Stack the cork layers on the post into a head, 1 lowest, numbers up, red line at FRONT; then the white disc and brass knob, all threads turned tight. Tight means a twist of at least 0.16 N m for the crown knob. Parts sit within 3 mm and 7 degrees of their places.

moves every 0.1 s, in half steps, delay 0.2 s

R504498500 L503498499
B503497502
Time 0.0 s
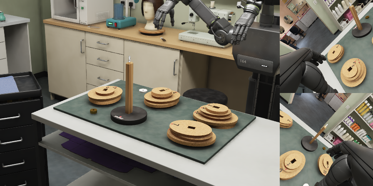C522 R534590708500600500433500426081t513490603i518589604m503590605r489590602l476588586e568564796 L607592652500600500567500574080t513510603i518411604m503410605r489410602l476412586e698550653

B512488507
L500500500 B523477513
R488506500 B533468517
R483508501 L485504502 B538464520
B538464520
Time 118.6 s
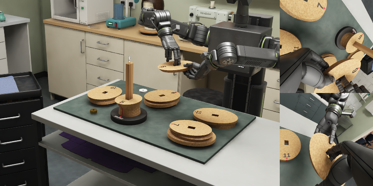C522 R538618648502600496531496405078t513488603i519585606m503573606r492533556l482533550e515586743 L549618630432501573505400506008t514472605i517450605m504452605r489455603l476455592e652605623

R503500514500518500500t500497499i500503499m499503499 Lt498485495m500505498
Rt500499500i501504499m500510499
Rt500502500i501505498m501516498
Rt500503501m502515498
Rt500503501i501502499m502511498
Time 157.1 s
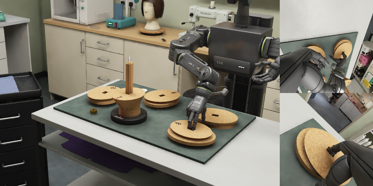C522 R561669602501600501440502420081t513489603i520590604m506590605r492533556l482533550e549617693 L615613607400500495500400500045t513489604i518431606m503431605r489432602l477430592e723609643

hold
hold
Rm498488500
Rm498484501
Rm496484500
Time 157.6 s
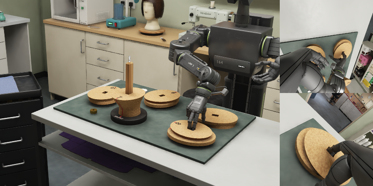C522 R561669603501600501440501420081t513489603i520590604m505588605r492533556l482533550e549617693 L615613608400500495500400500045t513489604i518431606m503431605r489432602l477430592e723609643

Rm497485499
Rm497485498
Rm499485498
Rm500487498
Ri502505498m501490498
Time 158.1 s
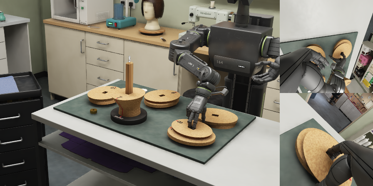C522 R561669602501600501440501420077t513489603i518585606m501571605r492533556l482533550e549617693 L615613608400500495500400500045t513489604i518431606m503431605r489432602l477430592e723609643

Ri502507498
hold
Ri502508497m500492499
hold
Rm500493499
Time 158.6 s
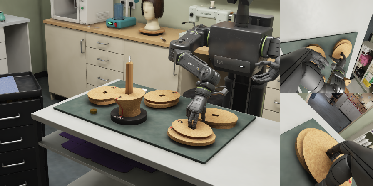C522 R561669603501600501440501420075t513489603i518584606m502570605r492533556l482533550e549617693 L615613608400500495500400500045t513489604i518431606m503431605r489432602l477430592e723609643

Ri502507498
hold
R498492503i503506498
R499484506500498500500 L498500503
R493466515500492500500 L487504506500504500500
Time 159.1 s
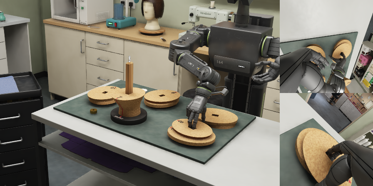C522 R561669603501600501440501420075t513489603i518584606m502570605r492533556l482533550e549617693 L615613608400500495500400500045t513489604i518431606m503431605r489432602l477430592e723609643

R485450531500482500500m499494499 L470510510499512502500
R472436556500466500500 L439522514496526502500
R459426581497448501500 L411532518496540502500
R445420603497434501500 L380546522495552504500
R438416617497422501500e380470628 L359554525495562504500e370488421
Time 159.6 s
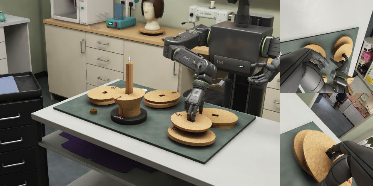C522 R558659609500600501454501411075t513489603i518583606m502569605r492533556l482533550e538612700 L608617609400499507501400501045t513489604i518431606m503431605r489432602l477430592e717608638

R435416627497416501500m499495499e391472640 L345558528494566506500
R435416630496414500500 L340560530496568507500
R438418626496418500500 L342560531496566507500
R441424617497422498500 L349558530497564508500
R451438597497436498500 L370550527497554508500
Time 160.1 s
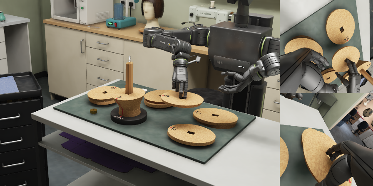C522 R544642635500600498512498401075t513489603i518583606m501569605r492533556l482533550e516608727 L575629615416497554505400503045t513489604i518431606m503431605r489432602l477430592e688608623

R463452574497450498500 L398538523499544506500
R478468547498468499500 L434524518500528504500
R489482526 L465512511
R497490512 L485504505499506502500
hold
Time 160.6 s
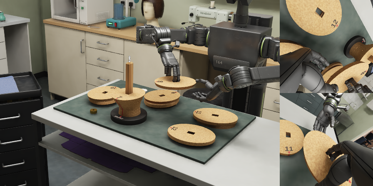C522 R537635646501600496538496408075t513489603i518583606m501569605r492533556l482533550e511608739 L559636619432495573509400501045t513489604i518431606m503431605r489432602l477430592e661614621

hold
hold
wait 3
R504500500 L504498500
hold
hold
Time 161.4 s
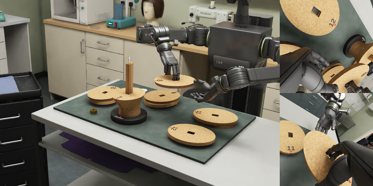C522 R537634647501600497539496408075t513489603i518583606m501569605r492533556l482533550e511608740 L558636619432495573509400502045t513489604i518431606m503431605r489432602l477430592e660614621

R502498501 L503500502
Rm499495499
hold
hold
L495498508t500497500i499503499m500502500r500503500l500503500
L488498516503500499500t500495500i499505499m500505500r500505500l500506500
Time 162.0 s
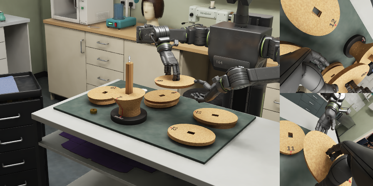C522 R537634646501600497539496408075t513489603i518584606m501570605r492533556l482533550e511608739 L559636619432495573509400502045t513489604i518431606m503431605r489432602l477430592e660614621

L476498530r500505500
L468498536504500498500t500496500i500505500m500504500r500505500l500506500
L466498540t500496500m500504500r500505500l500506500
L469498538i500504500m500504500r500505500l500505500
L479496527t499497500i500504500m500504500r500505500l500505500
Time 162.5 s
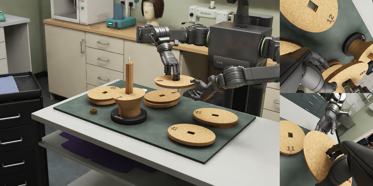C522 R537634646501600497539497408075t513489603i518584606m501570605r492533556l482533550e511608739 L554636624432494573508400500034t513484604i517438605m503437605r490439602l477438592e656614622

L489496517t499497500i500504500m500504500r500505500l500505500
L496498510t500496500i500504500m500504500r500505500l500505500
Li500504500m500504500r500505500l500505500
Lt500496500i500504500m500504500r500505500l500505500
Lt500496500i500504500m500504500r500505500l500505500
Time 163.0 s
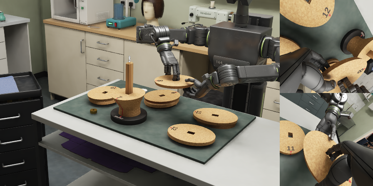C522 R537634646501600497539496408075t513489603i518584606m501570605r492533556l482533550e511608739 L551636627432494573508400500023t513479604i517444605m503443605r490446602l477446592e655614622

L502498501t500496500i500504500m500504500r500505500l500505500
Rm499496499 Lt500496500i500504500m500504500r500505500l500505500
R503498502500498500500 Lt500496500i500504500m500504500r500506500l500505500
Lt500496500i500504500m500504500r500506500l500505500
Ri503506499m499495500 Lt500501500i500504500m500504500r500500499
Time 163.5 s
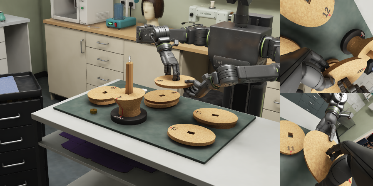C522 R537634646501600497539496408076t513489603i518584605m501570605r492533556l482533550e511608739 L551636627432494573508400500012t513474604i517449605m503449605r489453603l476453592e655614622

Ri503505499 Li500499500m500504500
Li500499500m500505500
Lt500497500i500501500m500501500r500501500l501500500
Lt501491498i500504499r501500500
Lt501486496i500507498m500501498r500501500
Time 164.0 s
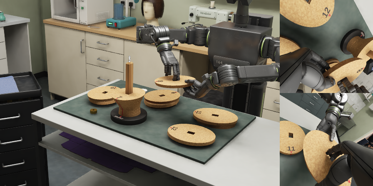C522 R538634646501600497540497408075t513489603i518584606m501570605r492533556l482533550e511608739 L551636627432494573508400500012t512477605i517450605m503454606r489453602l476456592e655614622

Lt502484495i500508497m500504498r500502499
Lr500502499
Li499508497m501505498l500501500
R501498503500502500500m500497499
R503498507500510500500i501502500m500499500 Lr500501500
R503498514500520500500i500501500m500501500
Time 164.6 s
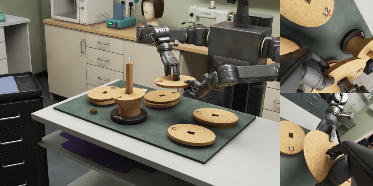C522 R538634646501600497540497408075t513489603i518584606m501570605r492533556l482533550e511608739 L551636627432494573508400500008t513474604i517452605m504453605r490454602l477456592e655614622

R504498519500528500500t500499500
R502500523500532500500t500498499i500502500m499501500
R503500518500526500500t500497499m499500500
R501500513500518500500t500497499m499502500
Rt500500501i501502499m501508499 Lt500486496r500502499
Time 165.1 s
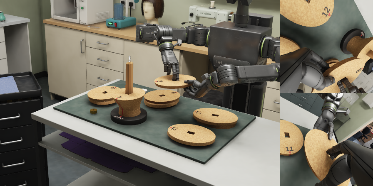C522 R538634649501600497524497403081t513487602i518586605m501578606r492533556l482533550e510607743 L550636628432494573508400500008t514474604i517452605m504453605r489454602l477457592e654614622

R500500504500506500500t500502501i501502499m502513499
Ri501502499m503512499
R501498503t500502501i501502500m504509499
Rm503502500
Rm501497500
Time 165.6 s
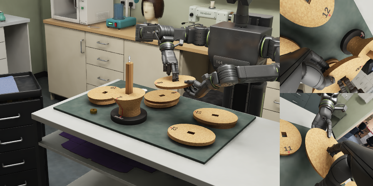C522 R538634650501600497520497402081t513488603i519589604m505593605r492533556l482533550e510607744 L551636627432494573508400500008t513474605i517452605m504453605r489455601l477457592e654614622

Lt499485495r501500500
hold
Re500500496 Le494526501
Rm500499501 Le495542504
Le490554505
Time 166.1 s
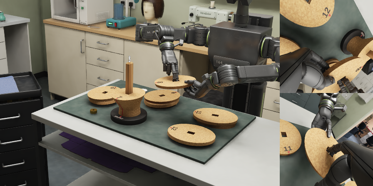C522 R538634650501600497519497402081t513489603i520590604m506590605r492533556l482533550e510607744 L551636627432494573508400500008t513473605i517452605m504453605r490454602l477457592e654615622

Le491546506
hold
hold
hold
hold
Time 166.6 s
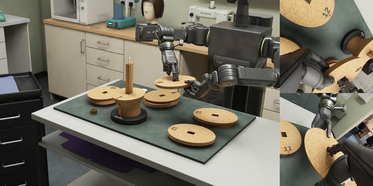C522 R538634650501600497519497402081t513489603i520589604m506590606r492533556l482533550e510606744 L551636627432494573508400500008t513473605i517452605m504453605r490454602l477457592e654622623

hold
R502494501
R503490502
R503480502
R502472504
R498464511499496502500
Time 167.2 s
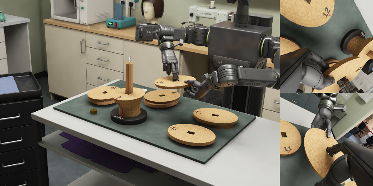C522 R538633650501600497519497402081t513489603i520589604m506590606r492533556l482533550e510606744 L551636627432494573508400500008t513473605i517452605m504453605r490454602l477457592e654622623

R493462519500490500500
R480462539502478501500
R465470563502464501500
R450490587503446502500e490512562
R442514600503432502500e491508570
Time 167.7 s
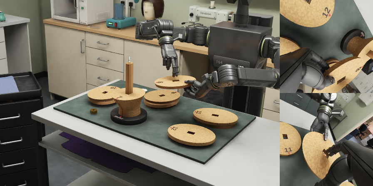C522 R536627654501600497526497404081t513489603i520589604m506590606r492533556l482533550e509605747 L551636627432494573508400500008t513473605i517452605m504453605r490454602l477457592e654622623

R444550597505422503500e494512562 L501496503
R452578584503418502500e497510543 L498490503500496500500
R465594563503424502500e499508525 L489470507501490503500
R476596546503436502500e499508509 L478448512501482503500
R485576531503454502500e499508497 L461416521501472506500
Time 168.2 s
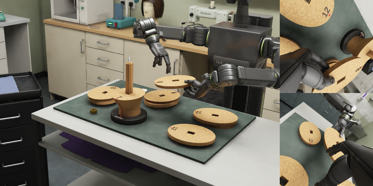C522 R525636672499600500572500430081t513489603i520589604m506590606r492533556l482533550e508607759 L550634628431494572508400500008t513473605i517452605m504453605r490454602l477457592e654622623

R493552519502472501500e500504493 L447390528501462506500
R498526511502484501500e500506493 L436368535500454507500
Re500504493 L429358538500450507500
L425362538499448509500
L416378537501446510500
